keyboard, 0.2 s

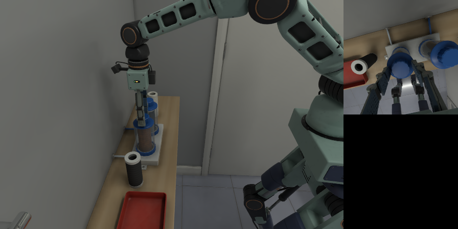R -104 418 634, 0 100 0, 4 0 100, 58. Base. Camera 611, 0 55 84, 100 0 0

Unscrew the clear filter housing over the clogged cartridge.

> x40
